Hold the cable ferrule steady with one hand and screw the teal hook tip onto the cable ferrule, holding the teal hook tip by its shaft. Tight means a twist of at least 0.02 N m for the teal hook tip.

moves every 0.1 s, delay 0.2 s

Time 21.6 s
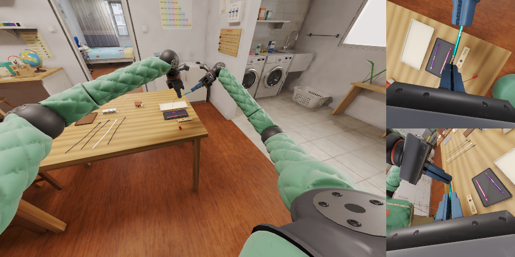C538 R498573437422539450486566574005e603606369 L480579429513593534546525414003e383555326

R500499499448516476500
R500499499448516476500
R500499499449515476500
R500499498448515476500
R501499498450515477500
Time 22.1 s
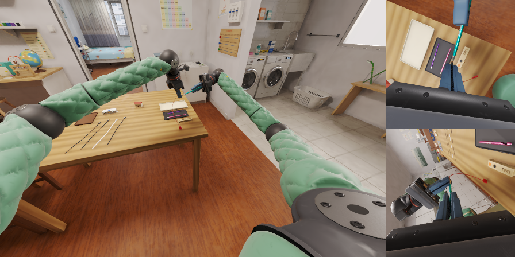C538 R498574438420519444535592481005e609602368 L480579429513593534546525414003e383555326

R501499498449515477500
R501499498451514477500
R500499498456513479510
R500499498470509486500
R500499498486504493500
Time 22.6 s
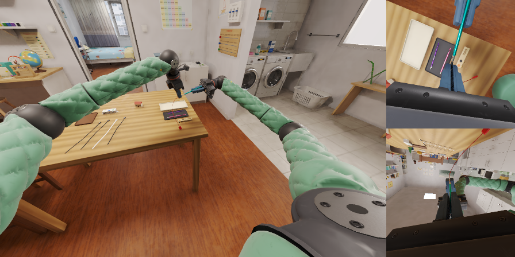C538 R498574437411507456545519413006e622596363 L480579429513593533545524414003e383555326

hold
hold
R500498499512496505500
R500497499529491513500
R498498499541488519500
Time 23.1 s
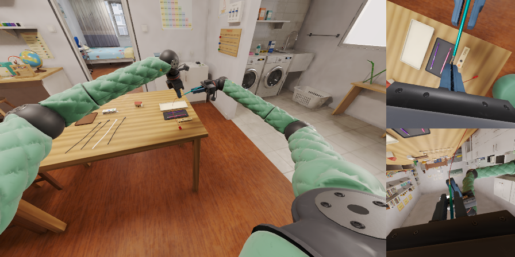C538 R498574437410507457544513411015e623595362 L480579429513593534545525414003e383555326

R498498499548486522500
R499497499552485523500
R499496499552485523500
R499496499552485523500
R499496498552484523500
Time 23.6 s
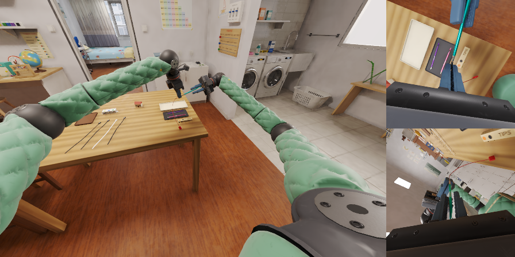C538 R498574438419518444539588472015e610602367 L480579429513593534546525414003e383555326

R499497498552484523500
R499497498552485524500
R499497498552485524500e486512501
R500497498551485523500
R500498497551485522500
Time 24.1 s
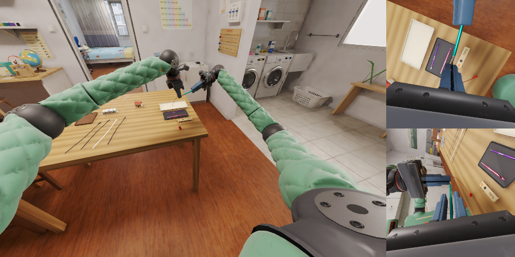C538 R498573437422537449491573568015e603606369 L480579429513593534546525414003e383555326

R500498497552485523500
R500497498551484524500
R500498498551484523500
R500499498551485523500e492527489
R500499497551485523500
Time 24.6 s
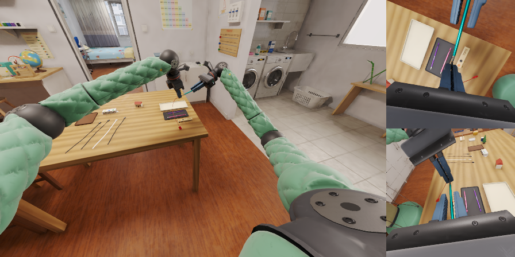C538 R498573437416543467454477586015e603614365 L480579429513593534546525414003e383555326

R500499497549486522500
R500499498548486522500
R499500498547486521500e478528490
R500499499544487519500
R500499499535489516500
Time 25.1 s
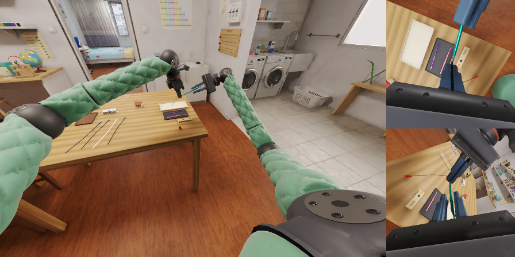C538 R499573436407530479467407513015e597630358 L480579429513593534545525414003e383555326

R499499498519494509500
hold
hold
hold
R500498499
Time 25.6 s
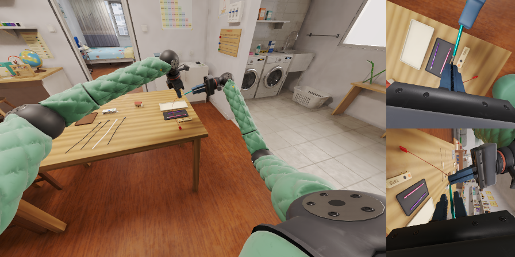C538 R499574436405523478482404479015e593635356 L480579429513593534546525414003e383555326

R500498499500500500491
hold
hold
R500498499500500500497
hold
hold
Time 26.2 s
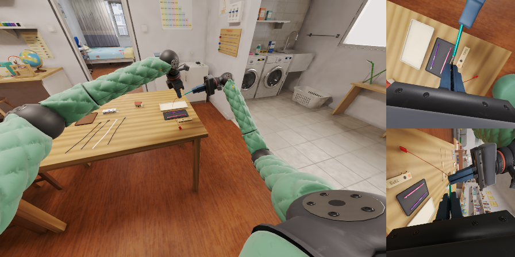C538 R499574436405523478481404479005e593635356 L480579429513593534546525414003e383555326

R499498498494502497506
R499497498477507489500
R499496498463511483500e512481509
R499497499457513480500e511477512
R499497499453514479500
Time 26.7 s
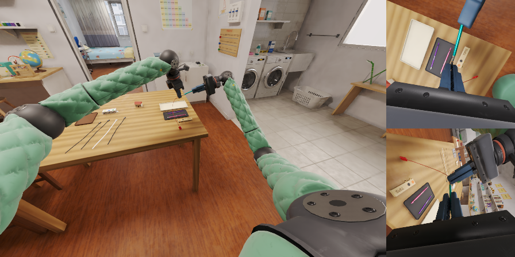C538 R499573436407530479467406512005e597630358 L480579429513593534546525414003e383555326

R499497500452514479500
R499497500452514479500
R499498499450515477500
R499498499449516476500e496478513
R499498500449516476500
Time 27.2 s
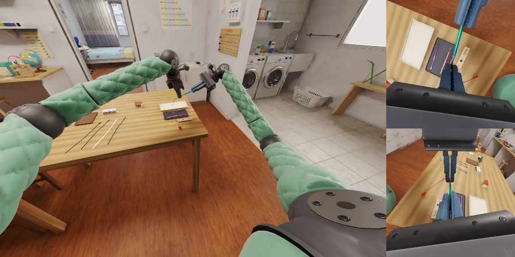C538 R498573437416543467454474585005e603615365 L480579429513593534546525414003e383555326

R499498500449516476500
R499499500449515477500
R499499499449515477500
R500499499448516476500
R500499499448516476500
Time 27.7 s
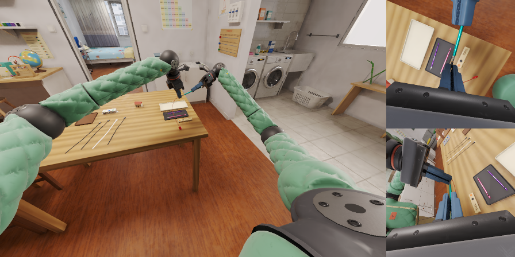C538 R498573437422537449490572568005e603606369 L480580429513593534546525414003e383555326

R500499499449515476500
R500499499448515476500
R500499498448515476500
R500500498449515476500
R500499498449515476500
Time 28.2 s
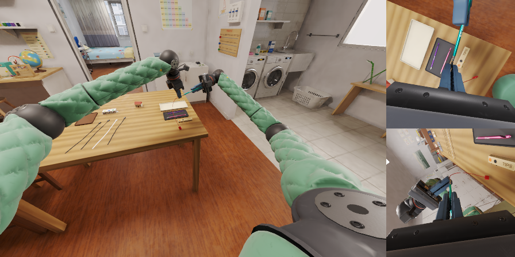C538 R498574437419518444538589473005e609602368 L480580429513593533545525414003e383555326

R501499498449515476500
R501499498454514479500
R500499498459512481510
R500499498477506489500
R500499498493502496500
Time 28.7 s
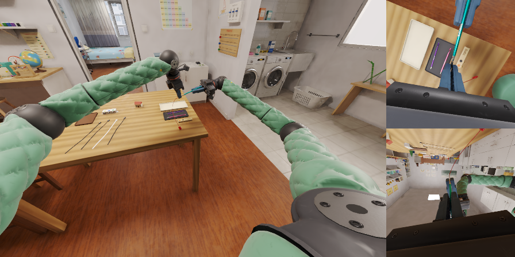C538 R498574437410506457544513411005e623596362 L480580429513593533545524414003e383555326

hold
R500498499503499501500
R499497499518495508500
R499497499534490515500
R498498499545487520500
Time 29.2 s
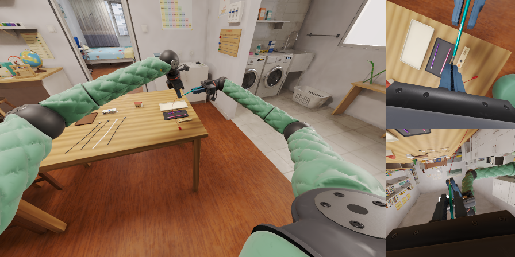C538 R498574437410507456544517412015e622596363 L480580429513593534545525414003e383555326

R499498500551485523500
R499497499552485523500
R499496498551485523500
R499496498552484523500
R499497499552485523500e474510508
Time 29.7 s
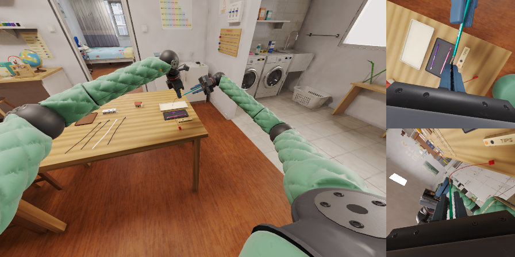C538 R498574437419519444536591480015e609602368 L480580429513593534546525414003e383555325

R499497498552485523500
R499497498551485523500
R500496498552484523500
R500498497551485523500
R500498497553485524500
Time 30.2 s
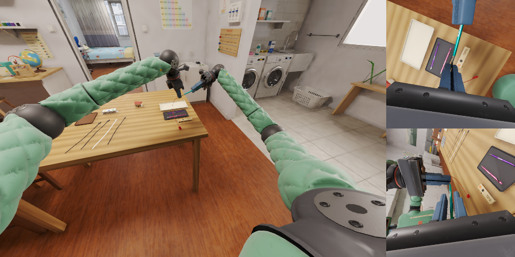C538 R498573437422539450488569572015e602606369 L480579429513593534546525414003e383555326

R500498497552485523500
R500498498551484523500
R500498498551484523500
R500498497550485523500
R500499497549485522500e487530488
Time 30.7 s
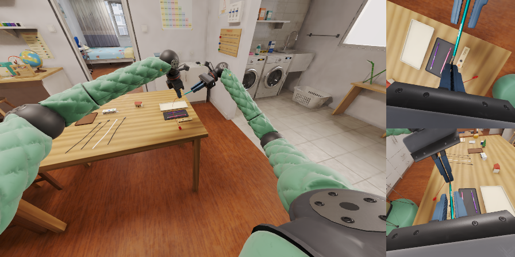C538 R498573437415543469453467582015e602616364 L480579429513593534546525414003e383555326

R500499498549486522500
R499499498547486521500
R500500498546486521500
R499500499542487519500
R499499499530491513500
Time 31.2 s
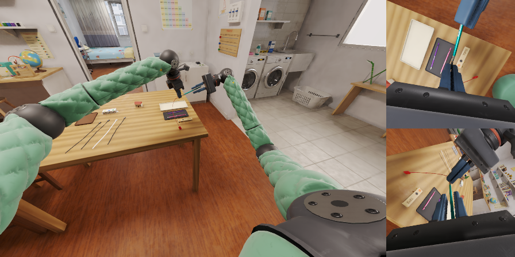C538 R499573436407529479469405507015e596631357 L480579429513593534545525414003e383555326

hold
R500498498502499501500
hold
R500498499500500500491
hold
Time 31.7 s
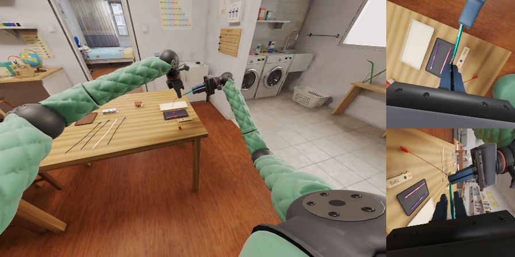C538 R499574436405523478481404479015e593635356 L480579429513593534546525414003e383555326

hold
R499498498
R499498498500500500497
hold
hold
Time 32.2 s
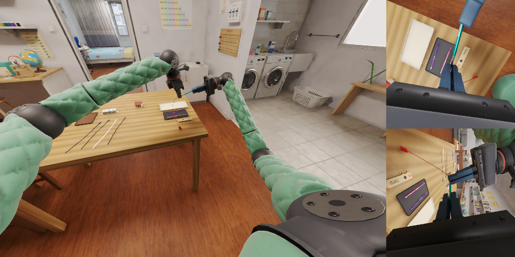C538 R499573436405523478481404479005e593635356 L480579429513593534545525414003e383555326

R499498499487504494506e500496503
R499497498470509487500
R499496498460512482500
R499497499456513480500
R499497499453514479500
R499498499451515478500e504475514
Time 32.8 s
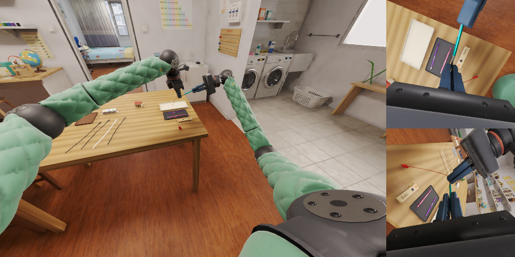C538 R499573436408533478462412527005e599626360 L480579429513593534546525414003e383555326

R499498500451515478500
R498498500450515477500
R499498500449515477500
R499498499449516476500
R499498499449516476500
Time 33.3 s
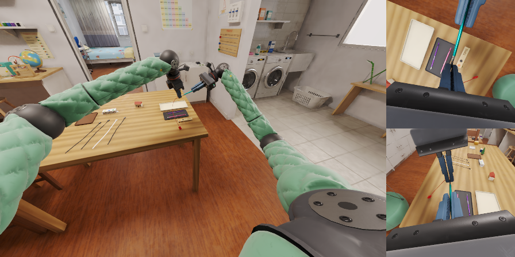C538 R498573437417544464457493590005e602612366 L480580429513593534546525414003e383555326

R499498499449515477500
R499499500449515477500
R499499500448515476500
R499499499448516476500e499497502
R500499498449516476500
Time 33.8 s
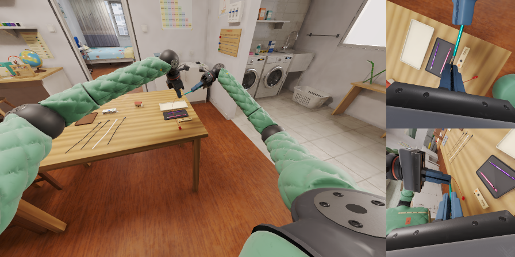C538 R498573437423534447500584554005e603604370 L480579429513593534546525414003e383555326

R500499498449515477500
R500499498450515477500
R500499498449515476500
R500499498449515476500
R500499498450515477500
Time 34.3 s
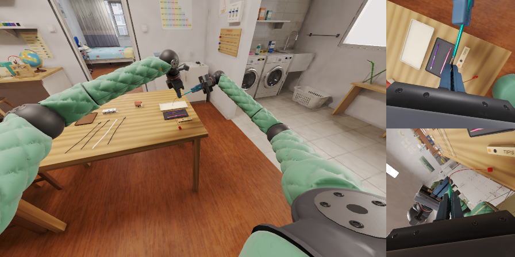C538 R498574437417515446543580457005e613601366 L480579429513593533545525414003e383555326

R501499498454514479500
R501499498466510485510
R500499498483504492500
hold
hold
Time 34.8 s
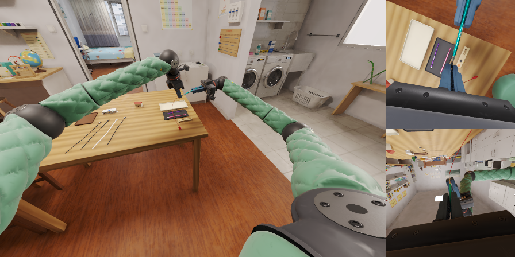C538 R498574437409506458542507410013e624596362 L480579429513593534545525414003e383555326

R500498499509498504500
R500497499525493511500
R499498499540488517500
R498498499547486521500
R498498499551485523500
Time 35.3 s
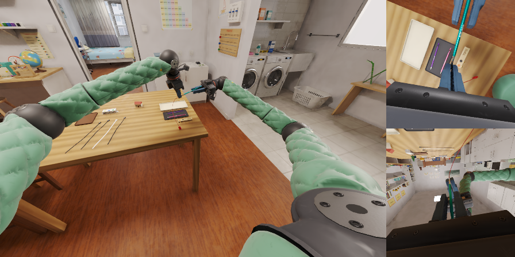C538 R498574437412508453547532417015e618599364 L480579429513593534545525414003e383555326

R499497499552485524500
R499496499553484524500
R499496498552485523500
R499497498551485523500
R499497498552484523500
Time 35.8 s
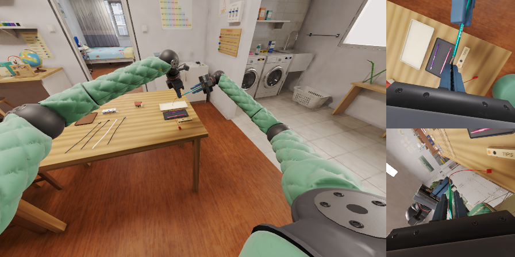C538 R498573438421523443529596499015e606603369 L480579429513593534546525414003e383554326

R499497498552485523500
R500497498552485524500
R500497497552484523500
R500498497551485523500e492518495
R500498498551485523500
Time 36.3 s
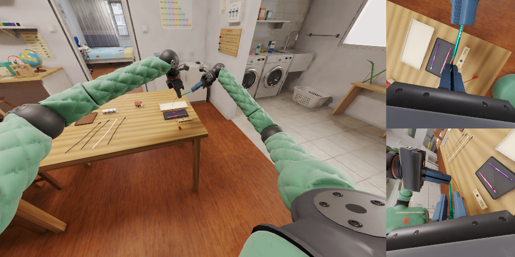C538 R498573437421541453478552582015e602608368 L480579429513593534546525414003e383555326

R500499498551485523500
R500498497551485523500
R500499497551485523500
R500499498549485522500e486528489
R500499498548485522500
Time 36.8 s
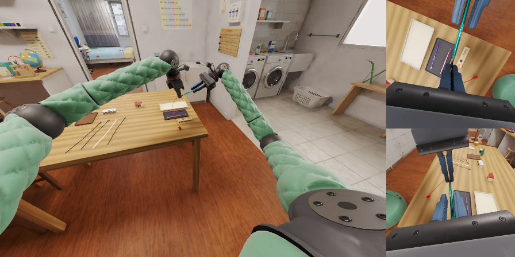C538 R498573437413541472453450573015e602620362 L480579429513593534545525414003e383555326

R499499498547486521500
R500499499545487520500
R500500498539488517500e476522493
R499499498522493510500
hold
